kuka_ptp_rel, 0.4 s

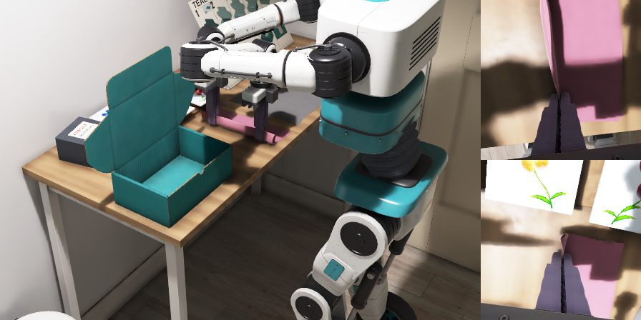R joints 74 4 -90 60 -103 81 -123, 524 -4 23, 0 -1 -100, 1 -100 1, 2. L joints 83 11 -108 101 -101 72 -87, 362 -5 24, 0 0 -100, 0 -100 0, 2. Torso joints 377. Base. Camera -510 1440 1106, 45 -69 -57, -84 -54 0

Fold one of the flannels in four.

R: PTP_REL {A1 0.11, A2 -0.55, A3 0.08, A4 -0.36, A5 -0.01, A6 -0.07, A7 0.17}
R: GRIP(30.2)
L: PTP_REL {A1 0.09, A2 0.73, A3 -0.14, A4 0.60, A5 -0.11, A6 -0.12, A7 -0.13}
L: GRIP(26.2)
